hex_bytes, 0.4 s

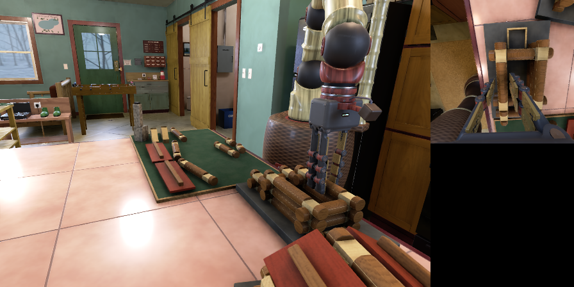R 248 241 514, 1 100 0, -94 1 -35, 36. Camera 331, 0 30 95, 100 -1 0

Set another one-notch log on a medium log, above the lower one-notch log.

5907EF65B8047F660B7FC
